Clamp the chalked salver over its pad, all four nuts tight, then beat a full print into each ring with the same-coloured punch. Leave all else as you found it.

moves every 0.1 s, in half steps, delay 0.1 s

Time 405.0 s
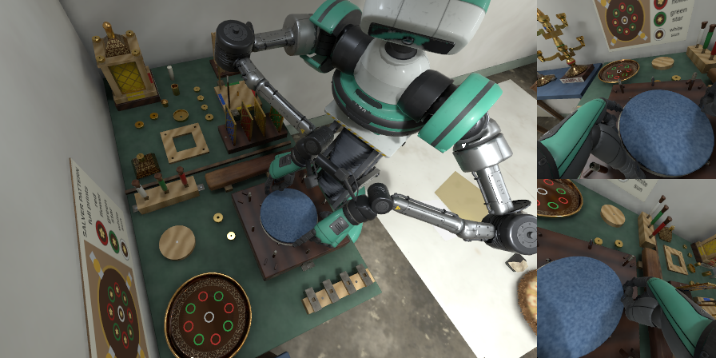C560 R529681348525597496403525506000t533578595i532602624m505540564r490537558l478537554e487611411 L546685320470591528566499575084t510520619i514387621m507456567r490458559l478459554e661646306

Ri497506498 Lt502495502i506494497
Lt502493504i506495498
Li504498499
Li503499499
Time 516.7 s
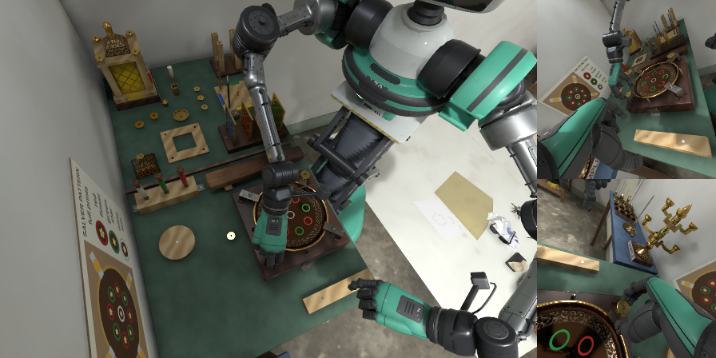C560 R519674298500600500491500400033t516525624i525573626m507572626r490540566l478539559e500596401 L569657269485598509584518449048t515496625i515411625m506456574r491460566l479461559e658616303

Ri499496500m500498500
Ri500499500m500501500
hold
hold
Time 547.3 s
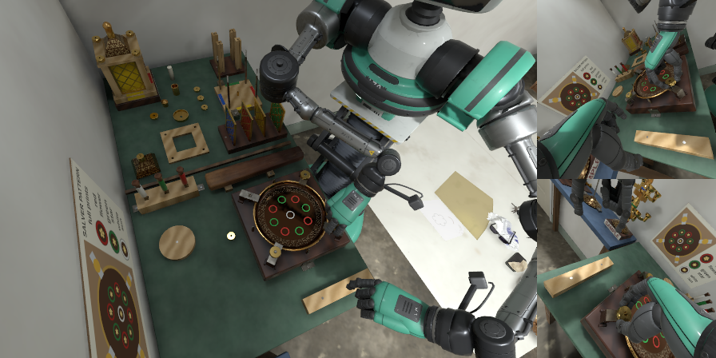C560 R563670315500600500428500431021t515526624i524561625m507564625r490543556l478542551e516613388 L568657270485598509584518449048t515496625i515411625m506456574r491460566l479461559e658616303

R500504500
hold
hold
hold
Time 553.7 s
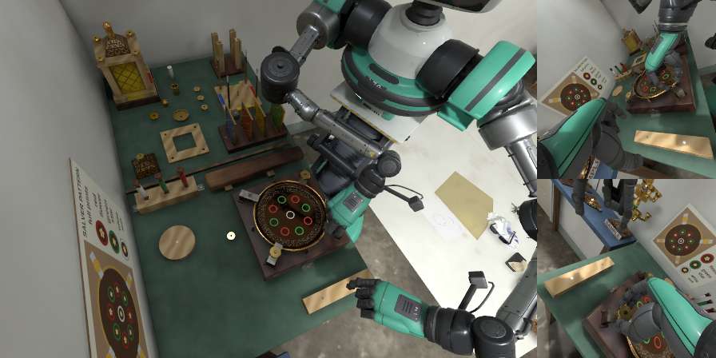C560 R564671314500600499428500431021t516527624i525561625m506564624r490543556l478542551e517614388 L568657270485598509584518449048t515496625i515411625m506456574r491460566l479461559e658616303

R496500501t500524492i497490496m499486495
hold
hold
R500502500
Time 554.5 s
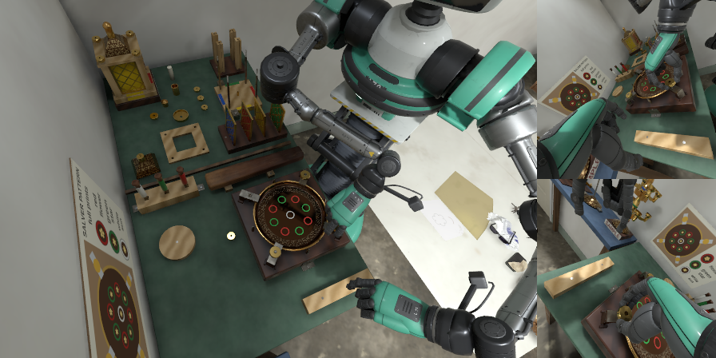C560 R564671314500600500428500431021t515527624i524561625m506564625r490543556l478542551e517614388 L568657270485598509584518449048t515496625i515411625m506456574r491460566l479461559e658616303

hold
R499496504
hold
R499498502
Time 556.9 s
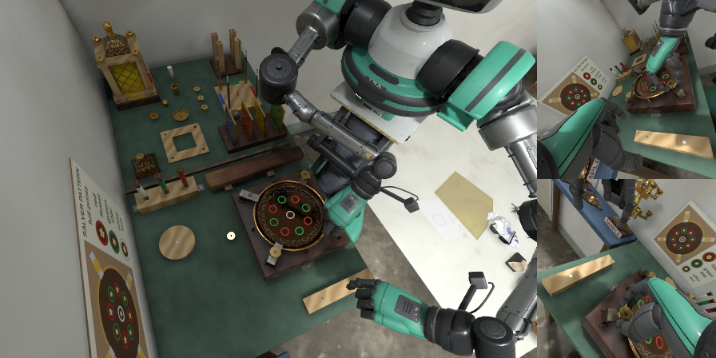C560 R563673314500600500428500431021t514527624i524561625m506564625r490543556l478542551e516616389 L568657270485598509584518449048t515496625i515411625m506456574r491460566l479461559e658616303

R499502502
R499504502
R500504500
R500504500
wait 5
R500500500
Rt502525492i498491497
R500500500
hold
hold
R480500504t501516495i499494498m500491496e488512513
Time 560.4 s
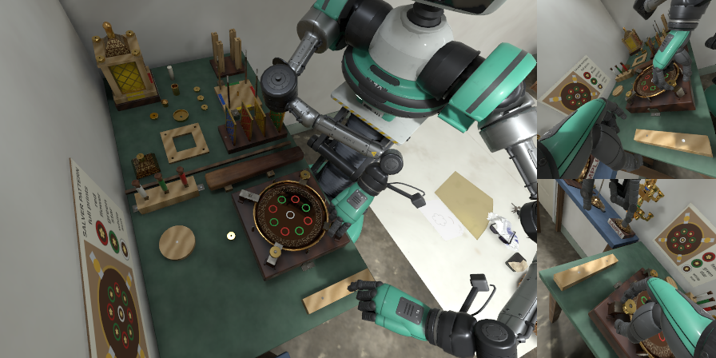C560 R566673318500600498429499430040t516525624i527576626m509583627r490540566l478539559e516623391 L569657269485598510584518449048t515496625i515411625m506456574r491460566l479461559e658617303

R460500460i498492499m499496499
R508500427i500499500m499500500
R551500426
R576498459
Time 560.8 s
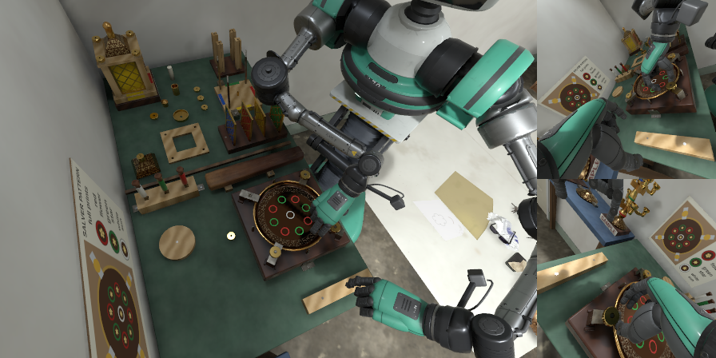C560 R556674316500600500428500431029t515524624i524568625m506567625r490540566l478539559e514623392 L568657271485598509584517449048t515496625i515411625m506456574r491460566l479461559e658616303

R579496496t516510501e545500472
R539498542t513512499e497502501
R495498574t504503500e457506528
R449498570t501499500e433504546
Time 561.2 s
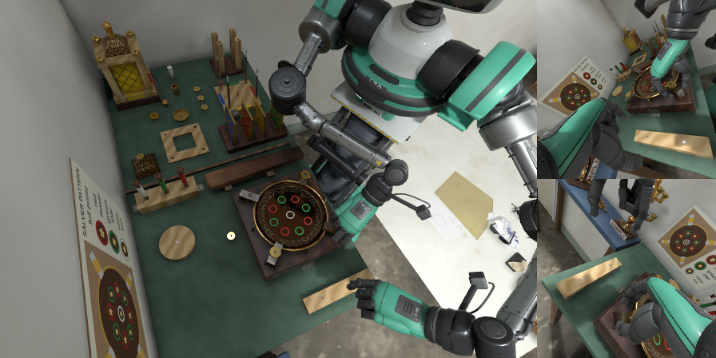C560 R569674312500600500428500430029t514525624i524569625m506569625r490540566l478539559e522623387 L569657269485598509584518449048t515496625i515411625m506456574r491460566l479461559e658617303

R419504552m497488497e432498550
R427504511m498483496
R460498460i498492499m500496499
R510500428i499498500m500500501
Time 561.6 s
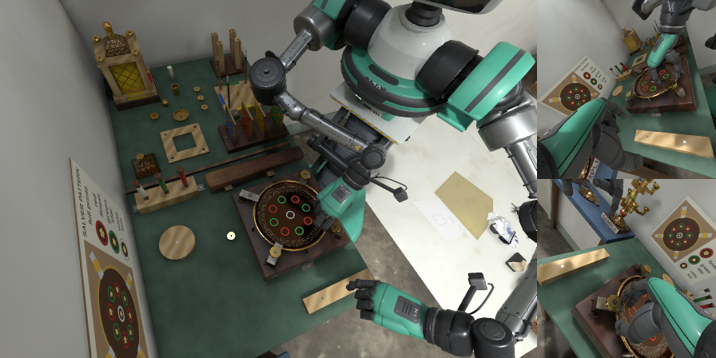C560 R559674321500600499428500430032t516524624i525572626m506570625r490540566l478539559e511623395 L568657269485598510584518449048t515496625i515411625m506456574r491460566l479461559e658617303

R551502426m500502501
R576500459i500501501
R579496496t516510502i500501500m500501500e546500473
R539500542t512512500e499502502
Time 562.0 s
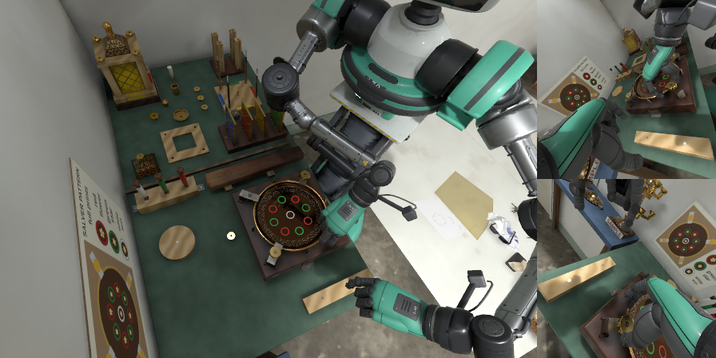C560 R564674310500600500428500430039t507515624i523569625m506569625r490540566l478539559e521623388 L568657270485598509584518449048t515496625i515411625m506456574r491460566l479461559e658617303

R495500574t503503500e457506528
R448500572t501500500e433504546
R419502552m497488498
R428504509i497492499m498483496
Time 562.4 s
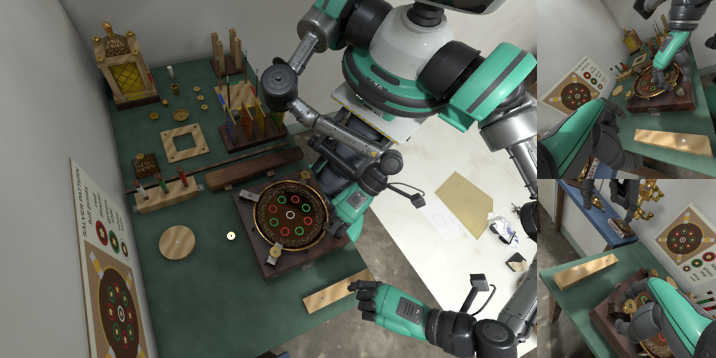C560 R566674318500600498429499430040t516525624i527577626m508583628r490540566l478539559e516623391 L569657269485598510584518449048t515496625i515411625m506456574r491460566l479461559e658616303

R460498460t499499500i498492499m500496499
R510500428i500498500m500501500
R551500426m500502501
R576500459i500501500e565496455
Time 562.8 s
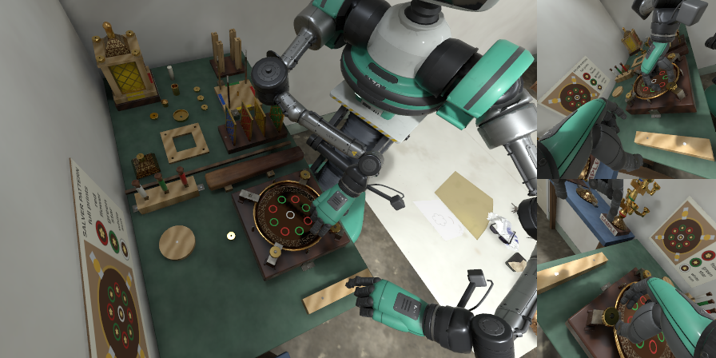C560 R556674314500600500428500431030t510523624i523568625m506568625r490540566l478539559e514622392 L568657270485598509584518449048t515496625i515411625m506456574r491460566l479461559e658616303

R578496498t516510501i500501500
R539500544t512512500
R495500574t503503500
R447500569
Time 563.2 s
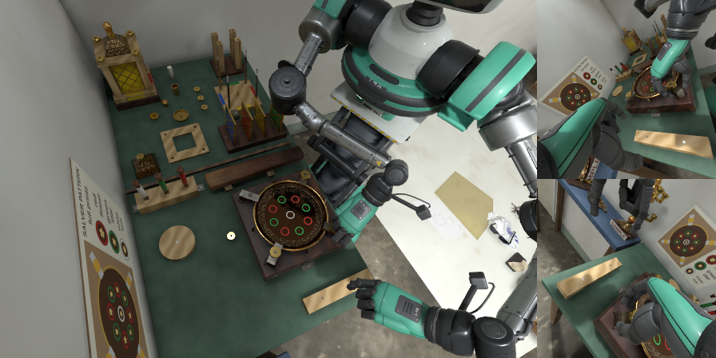C560 R570674312500600500428500430030t514525624i523569625m506569625r490540566l478539559e523623387 L569657269485598509584518449048t515496625i515411625m506456574r491460566l479461559e658617303

R419504552t499498500m497489497e430496549
R427504511t499499500i497492499m497483496e457488528
R460498462t499499500i498493499m498488496
R510498428i500498500m499498500
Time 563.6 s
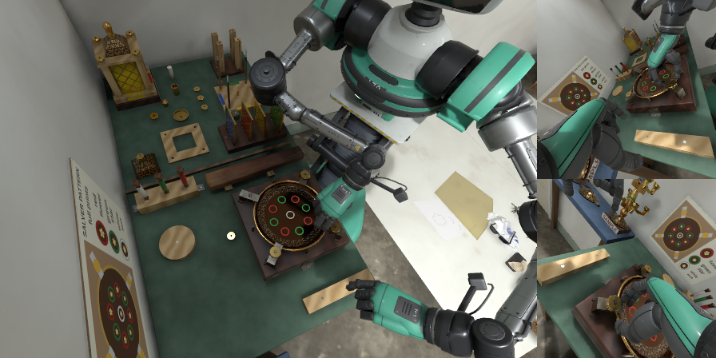C560 R559675321500600499428500430033t516525624i524572626m507572626r490540566l478539559e511623395 L568657269485598510584518449048t515496625i515411625m506456574r491460566l479461559e658617303

R553500427m500502501
R576500459i500501500
R579496496t519508502m501502501
R539500542t513512500e499504502
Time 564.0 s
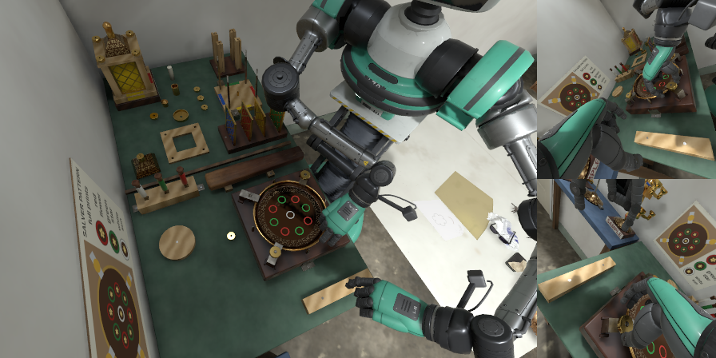C560 R564674310500600500428500430038t506515624i524569625m506568625r490540566l478539559e521622388 L568657270485598509584518449048t515496625i515411625m506456574r491460566l479461559e658617303

R497500570t503503500e458502527
R453498556t499500500
R433502533t498499500e448488532
R453502516m497484496e467484519
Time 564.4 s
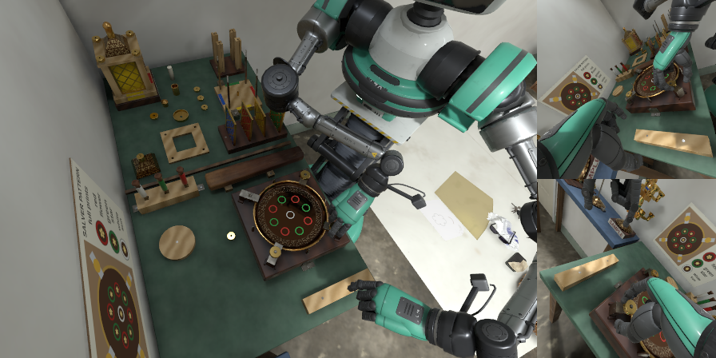C560 R568674316500600499429499430036t517525624i524570625m510584628r490540566l478539559e517623390 L569657269485598510584518449048t515496625i515411625m506456574r491460566l479461559e658616303

R481500507i499493499m498490497
Ri500498500
R501500498m499500500
Rm501503501
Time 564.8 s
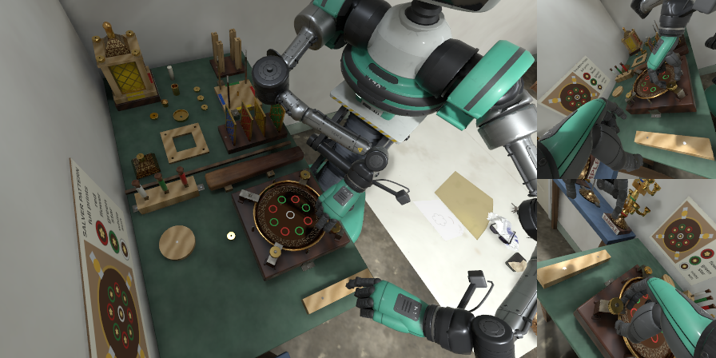C560 R560674319500600500428500431028t515525624i524569625m506566624r490540566l478539559e513621393 L568657270485598509584518449048t515496625i515411625m506456574r491460566l479461559e658616303

Rm501504501
R506500494500482500500t500497500i500504500m501505501
R515500478500452500500i500503500
R517500472500428500500i500503500
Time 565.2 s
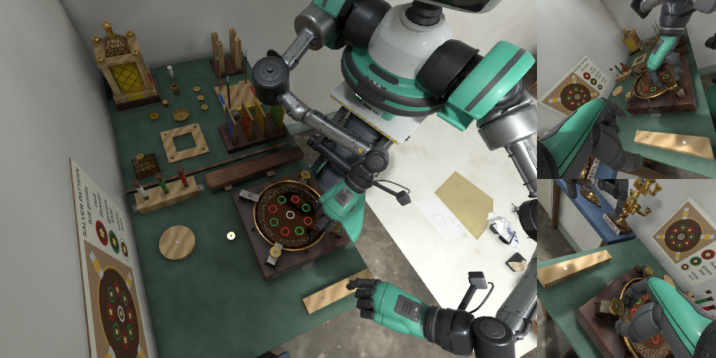C560 R560675319500600500431500428031t515524624i524570626m506569625r490540566l478539559e513621393 L568657270485598509584518449048t515496625i515411625m506456574r491460566l479461559e658616303

R510502482501418498500m500502500e459480529
R501500496499416497500e452478537
R497498501499416497500
R497498501499436497500i500499500
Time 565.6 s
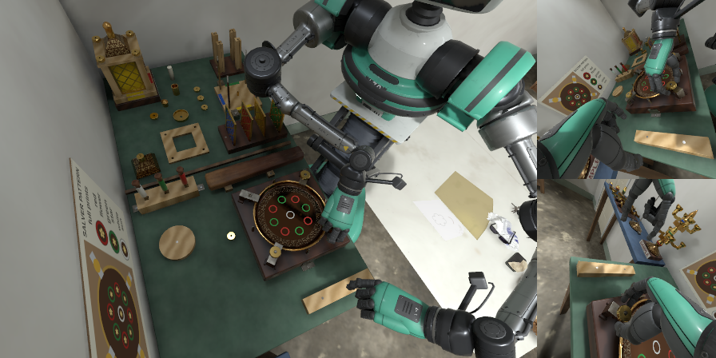C560 R563675315500600501478501403036t515522624i524573626m506572625r490540566l478539559e506617398 L568657270485598509584518449048t515496625i515411625m506456574r491460566l479461559e658617303

R498498499498466499500
hold
hold
hold
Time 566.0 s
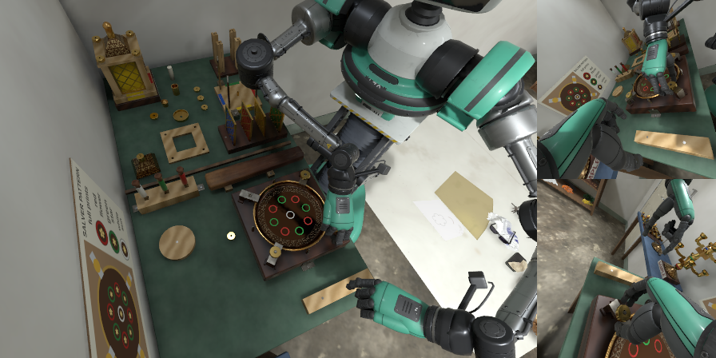C560 R562675315499600500507500400036t515522624i524572625m506572625r490540566l478539559e502616401 L568657270485598509584518449048t515496625i515411625m506456574r491460566l479461559e658617303

R501498504t500506500i500494500m500495500
R502498507t500511500i500489500m500489500
Rt500512500i500487500m500488500
R501498503t500502499i500499499m500500499
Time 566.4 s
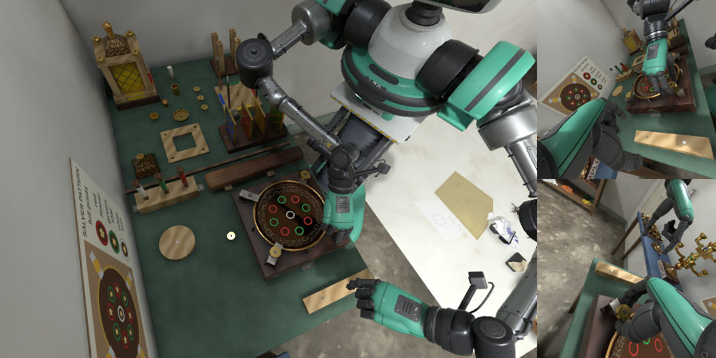C560 R563674316500600500507500400027t515526625i524567626m506568625r490540566l478539559e502616402 L568657270485598509584518449048t515496625i515411625m506456574r491460566l479461559e658617303

Rt501512496i499494497m499496497r500500498l501500499
Rt502524491i498489495m499491495r500500497l501500497
Rt503529489i498485495m499486494
R500498500500502500500t503527489r500500497
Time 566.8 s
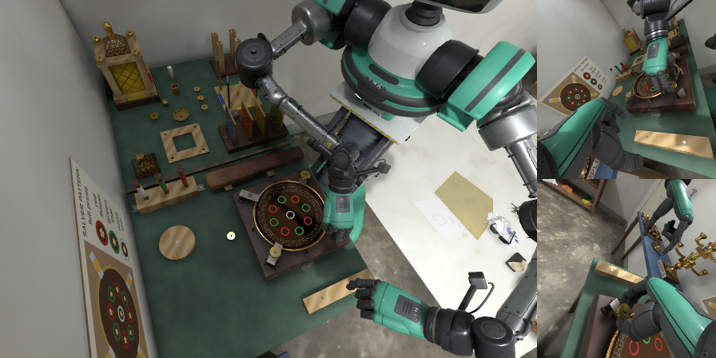C560 R563675316500600500507500400022t515529624i524566625m506567625r490540564l479539558e501616402 L568657270485598509584518449048t515496625i515411625m506456574r491460566l479461559e658617303

R502498501500516500500t503528489i497482494m500486494r500500497l501501498
R502498501500530500500m500486495l501501498e512500487
R503498499500538500500r500500497l500501498
R502498501500538500500i497484495l500500498
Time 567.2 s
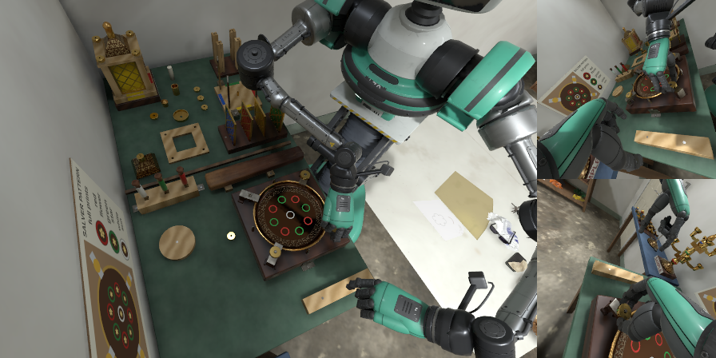C560 R563675316500600500497500400021t515530624i524565625m506566625r490540561l479540555e503616401 L568657270485598509584518449048t515496625i515411625m506456574r491460566l479461559e658616303

R502498501500540500500r500500497l500500498
R502498501500540500500
R502498501502540501500
R502498501502538501500t505528489m500486494r499501499l500501499
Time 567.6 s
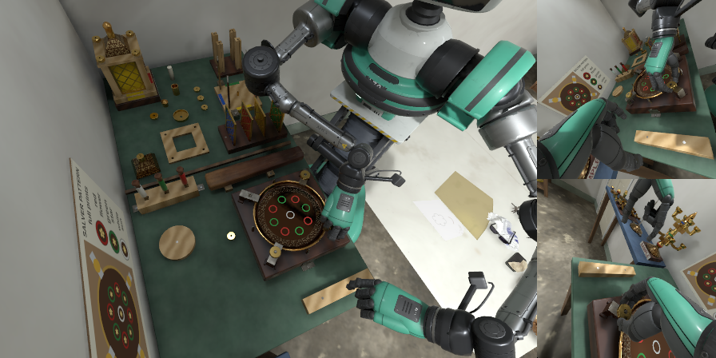C560 R563675316500600499469500405021t514530624i524565625m506566625r491540558l479540553e507618397 L568657270485598509584518449048t515496625i515411625m506456574r491460566l479461559e658616303

R502498501500538500500e526502477
R502498501499538502500
R502498501501540503500r500501499l500501499e531518481
R502498501502540501500
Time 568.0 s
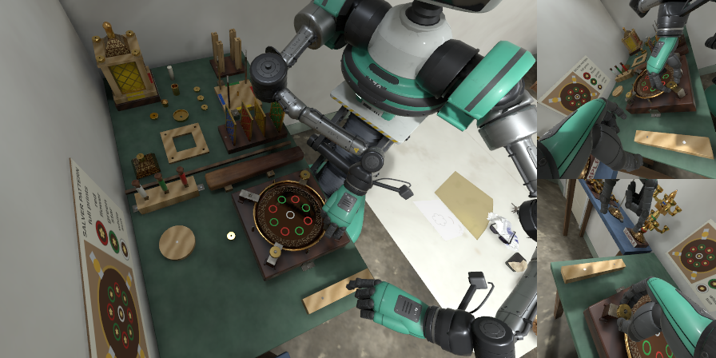C560 R563675315500600499444500417021t514530624i524565625m506566625r490541557l479541552e512619393 L568657270485598509584518449048t515496625i515411625m506456574r491460566l479461559e658616303

R499498502500540500500
R501498503500538500500r500501499
R501498503500538500500
R501498503502538501500
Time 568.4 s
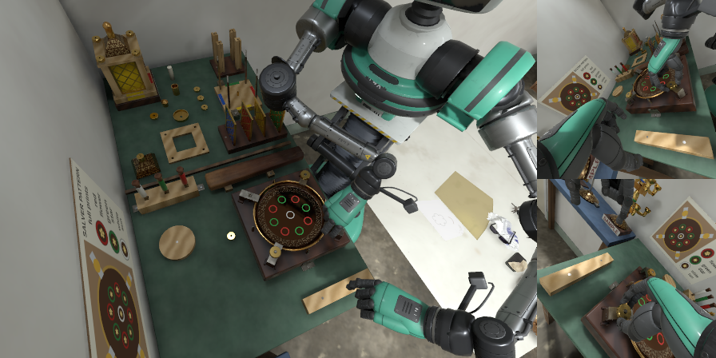C560 R563675315500600499424500436021t515530624i524565625m506566625r490542556l478542551e518623390 L568657270485598509584518449048t515496625i515411625m506456574r491460566l479461559e658617303

R501498503502540501500
R501498503502540501500
R501498503500540500500
R501498503499536502500
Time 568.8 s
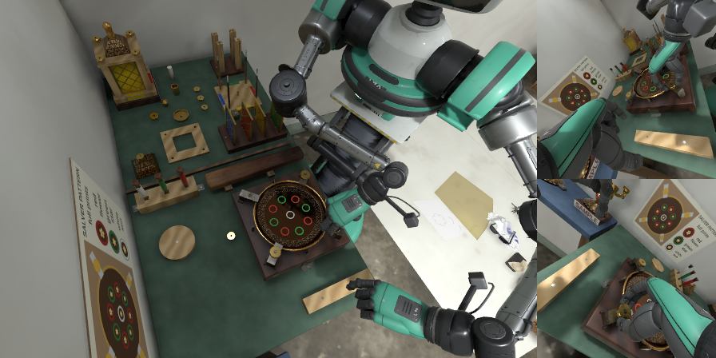C560 R563675315500600500409500459021t514530624i524565625m506566625r490542556l478542551e526626387 L568657270485598509584518449048t515496625i515411625m506456574r491460566l479461559e658616303

R501498504502524501500e520496490
hold
hold
R501498504500500500500
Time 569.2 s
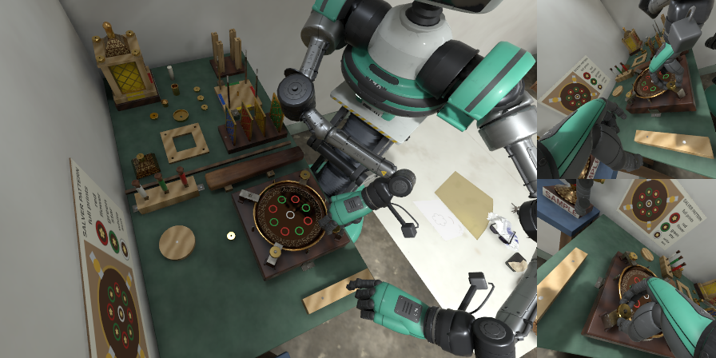C560 R563675315500600500403500476021t514530624i524565625m506566625r490542556l478542551e530626385 L568657269485598509584518449048t515496625i515411625m506456574r491460566l479461559e658616303

R499498502t506528489i497483494
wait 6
Rt507528489
Rt507527490
Rt503513496i499492498m500493498
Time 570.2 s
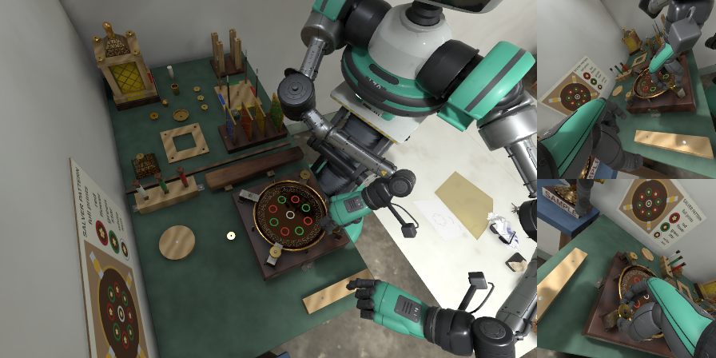C560 R563674315500600500403500476021t514530624i524565625m506566625r490542556l478542551e530626385 L568657270485598509584518449048t515496625i515411625m506456574r491460566l479461559e658616303

Rt499500500i500501500m500500501
Rt499499500m500501500
Rt500499500i500502500m500502500
Rt500499500i500502500m500502499
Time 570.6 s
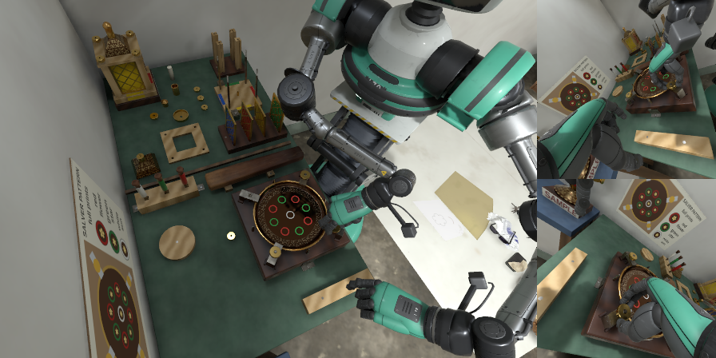C560 R563674315500600500403500476024t514528624i524567626m506567626r490542556l478542551e530626385 L568657270485598509584518449048t515496625i515411625m506456574r491460566l479461559e658616303

Rt500497500i500503500m500503500
Rt500493500i499506500m500505500r500498503l500499501
Rt501494500i499504500m500503500r500498506l501498505
Ri500502500r500499505l500498504
Rt501499500r500500503l501498504
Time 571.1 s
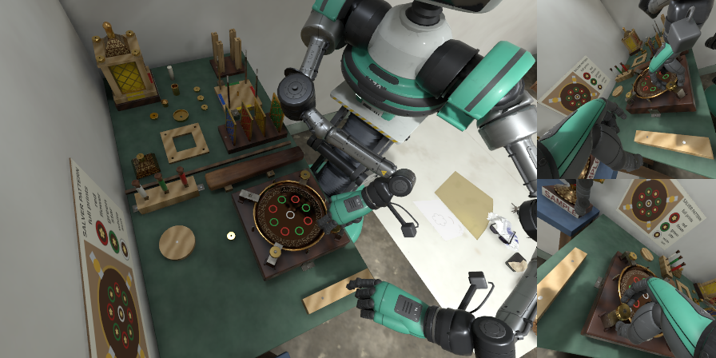C560 R563674315500600500403500476036t514522624i524573626m506572625r490541558l478541552e530626385 L568657270485598509584518449048t515496625i515411625m506456574r491460566l479461559e658616303

Rr500500502l500499504
Rr500500502
R499500502500478500500r500500502
R499500502498446499500r500500502l500500502
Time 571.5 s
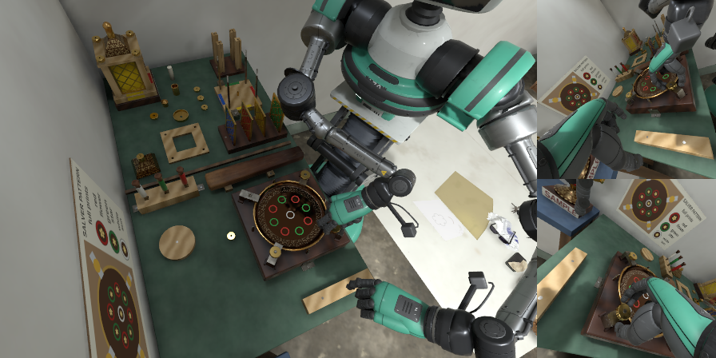C560 R563674315500600500403500476037t515521624i524573626m506572625r490540563l478539558e530626385 L568657270485598509584518449048t515496625i515411625m506456574r491460566l479461559e658616303

R497500501498422499500r500500502
R497500501501414498500r500500502e425478537
R497500501501414498500
R500498500500414500500
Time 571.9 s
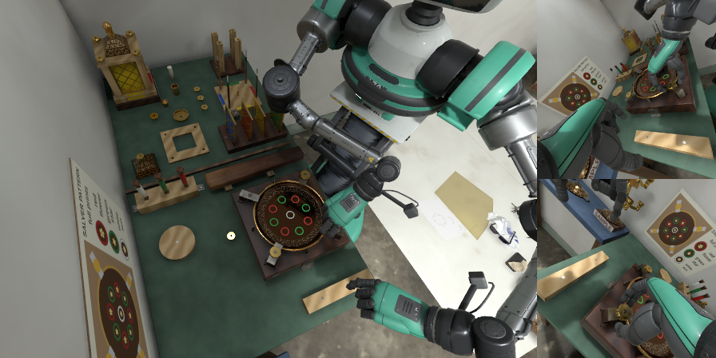C560 R563675315500600500425500434037t515521624i524573626m506572625r490541565l478539560e518623390 L568657270485598509584518449048t515496625i515411625m506456574r491460566l479461559e658616303

R500500500498414499500e440480544
R500498500499414497500
R498498499499434497500
R500498500499466497500
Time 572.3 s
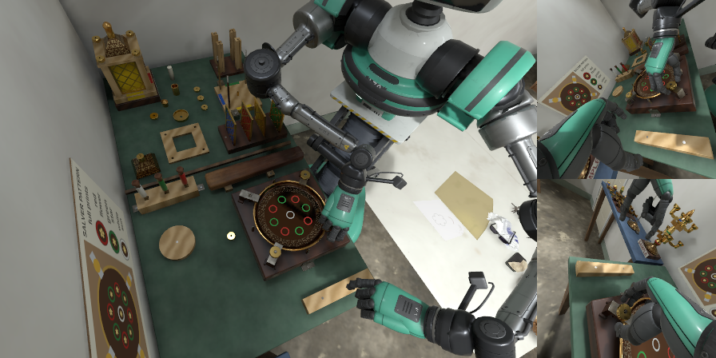C560 R563675316499600500476500403037t515521624i524573626m506572625r490541566l478539560e506619398 L568657270485598509584518449048t515496625i515411625m506456574r491460566l479461559e658616303

hold
hold
Ri500498500
R498498499500502500500t500506500i500492500m500494500
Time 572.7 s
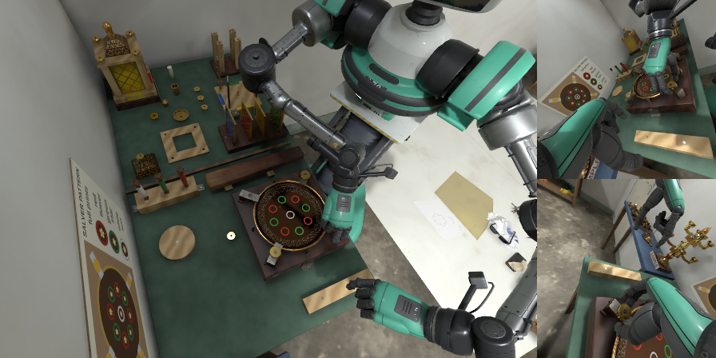C560 R563674316500600500491500400037t515521624i524573626m506572625r490541566l478539560e504618401 L568657270485598509584518449048t515496625i515411625m506456574r491460566l479461559e658616303

Rt500512500i500487500m500488500
R500498500500502500500i499488500m500488500
Ri499497499m500499500
Rt501510497i498493497m500496497r500500499l501500499
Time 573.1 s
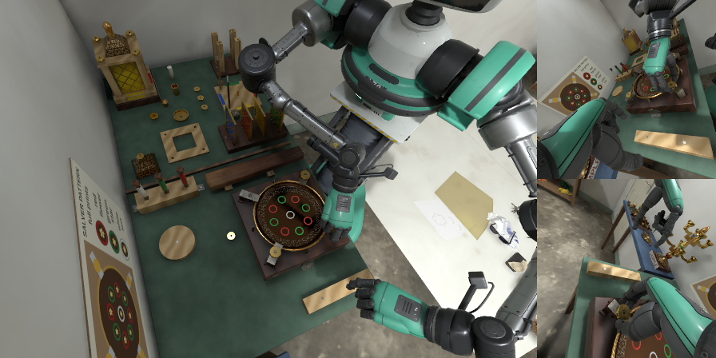C560 R562674315500600499490499401024t515527625i525565627m506565626r490541566l478539560e504618400 L568657270485598509584518449048t515496625i515411625m506456574r491460566l479461559e658616303

Rt502522492i498488495m499491495r500500497l501500497
Rt503530488i497483494m499485493
R500498500500502500500r500500497
R500498500500512500500t503530488i497481494m500485494r500500497l501501497
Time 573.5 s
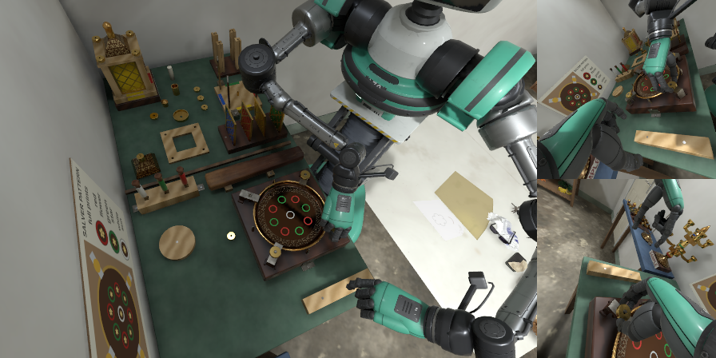C560 R563674316500600500489500401021t515529624i524565626m506565625r490540563l479539557e504619400 L568657270485598509584518449048t515496625i515411625m506456574r491460566l479461559e658616303

R502498501500522500500
R502498501500528500500r500500497
R502498501500530500500r500500497l500500498e516500482
R502498501502530501500
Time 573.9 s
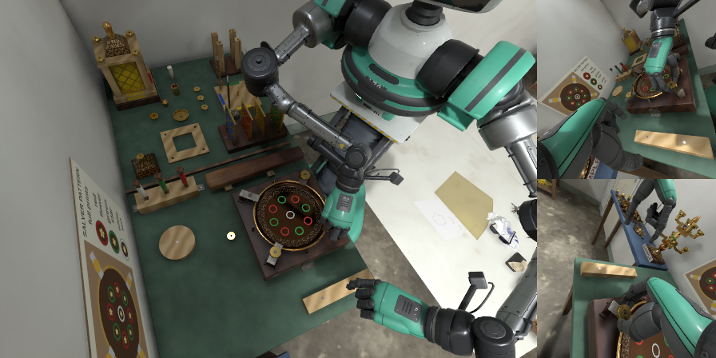C560 R563674315501600499474500403021t512529624i524564626m506565625r490540560l479540555e506620399 L568657270485598509584518449048t515496625i515411625m506456574r491460566l479461559e658616303

R500498500501530503500t508529488i497483494m499484493r500501498l500500498
R500498500499530502500
R499498502500530500500
R500498500500530500500t512530488r499501499l500501499
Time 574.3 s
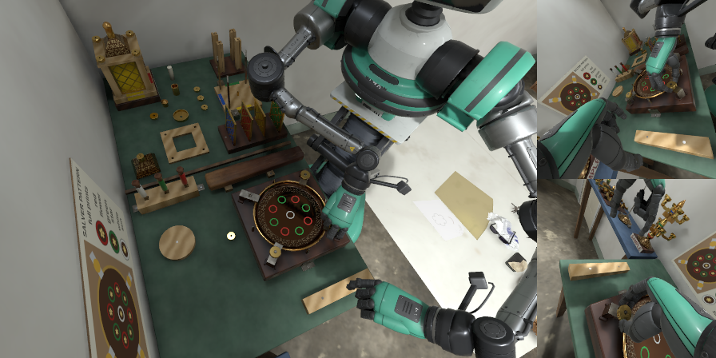C560 R563674315500600500457500410020t509529624i525562626m506565625r491541558l479540553e509620395 L568657270485598509584518449048t515496625i515411625m506456574r491460566l479461559e658617303

R500498500502528501500
R499498502502518501500
Rt514530488m499483493r500501499l500501499
R499498502500502500500
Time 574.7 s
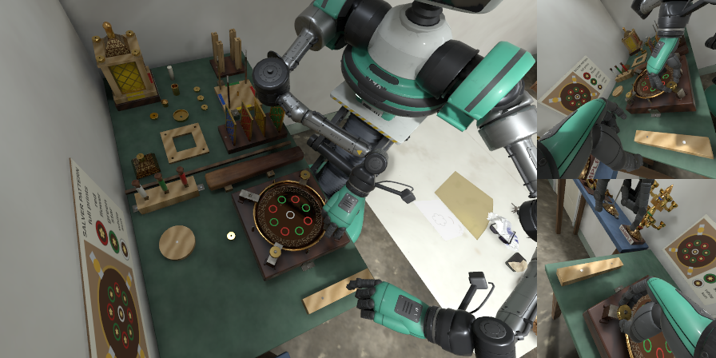C560 R563674315500600500442500419020t509529623i525562626m506566625r490542557l479541552e513622393 L568657270485598509584518449048t515496625i515411625m506456574r491460566l479461559e658617303

hold
Rt511523493i497488496m500487495
Rt504508499i499496499m500496499
Rt499500500i500501500m500501500
Rt499499500m500501500
Rt500499500i500502500m500502500
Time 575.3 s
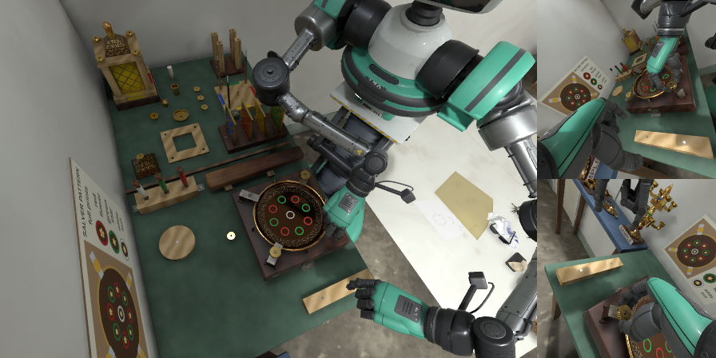C560 R563674315500600500442500419022t509528624i526563626m505566626r490543556l478541551e513622393 L568657270485598509584518449048t515496625i515411625m506456574r491460566l479461559e658617303

Rt501498500i500502500m500502500
Rt502495499i500507499m500505499r500499502l500499501
Rt504490500i500513499m500510499
Rt504486500i498517499m501514499r500498506l501498505
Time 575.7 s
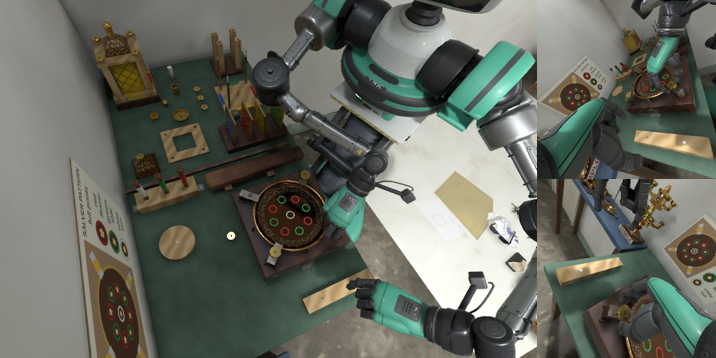C560 R563674315500600500441500419028t510526624i526566626m505569626r490542556l478541551e513622393 L568657270485598509584518449048t515496625i515411625m506456574r491460566l479461559e658617303

Rt503484501i498517500m501517500r500499504l501499504
Rt502488500m501511500
Rm500505500r500500502l500500502
Rt501497500r500500502
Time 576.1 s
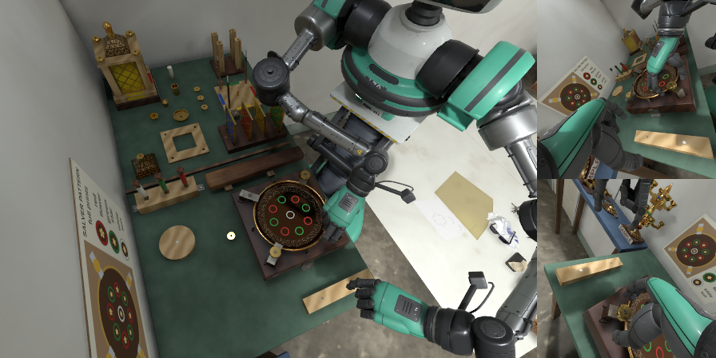C560 R563674315500600500441500419063t514509624i524586625m506587625r490541561l479539555e513622393 L568657270485598509584518449048t515496625i515411625m506456574r491460566l479461559e658617303

Rl500500502
Rr500500502l500500502
R500498500r500500502
R500496500r500500502l500500502
R500484500r500500502
R496474505
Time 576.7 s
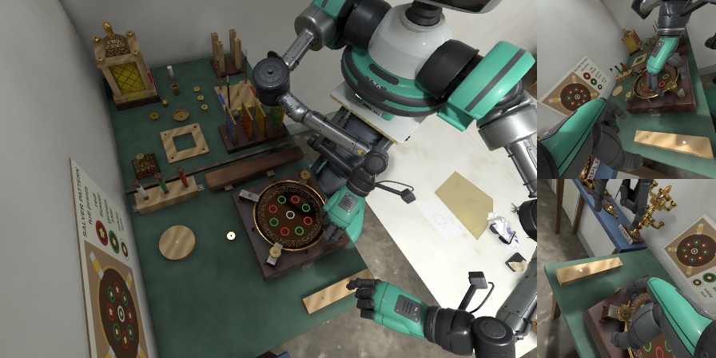C560 R563674315500600500441500419067t515506624i524587625m506588625r490541565l478539558e513622393 L568657270485598509584518449048t515496625i515411625m506456574r491460566l479461559e658617303

R472468521500504500500e474482517
R445470541500508500500l501500500e452482537
R423480557500510500500e438488558
R414490565500510500500e434494569
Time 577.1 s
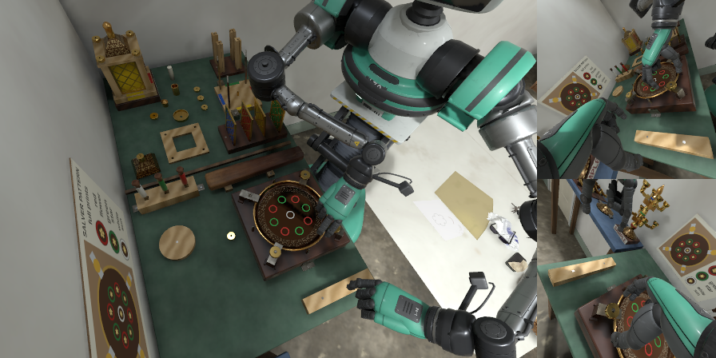C560 R558668319500600500439500421067t515506624i524587625m506588625r490541566l478539559e508619396 L568657270485598509584518449048t515496625i515411625m506456574r491460566l479461559e658616303

R410494566500512500500e438494577
R410494566502512501500e442492582
R412496566502512501500e449490587
R411498568502512501500e454490590
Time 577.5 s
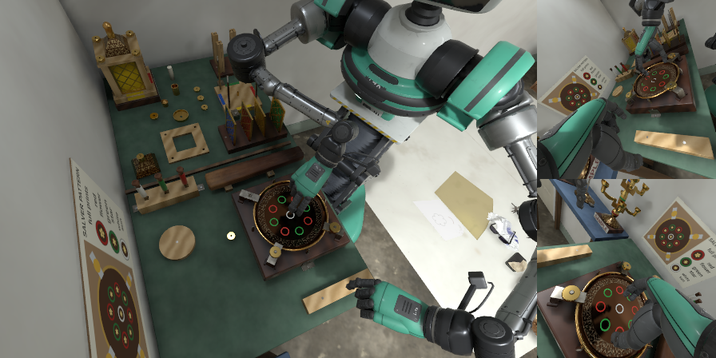C560 R540667332500600499433500426067t515506624i524587625m506588625r490541566l479539559e495617412 L568657270485598509584518449048t515496625i515411625m506456574r491460566l479461559e658617303

R409496568500512500500e462488595
R410496566500512500500e469488597
R410498566502512501500e477486600
R412500566502512501500e483484600
